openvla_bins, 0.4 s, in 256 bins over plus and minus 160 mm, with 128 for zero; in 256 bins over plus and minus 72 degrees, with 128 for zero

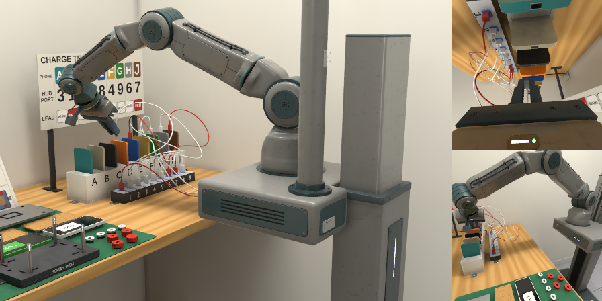R -347 -62 1843, 38 62 68, -82 -11 56, 11. Base. Camera 503, 0 -98 -20

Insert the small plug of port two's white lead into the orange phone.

129 130 150 128 128 128 1 128 128 128
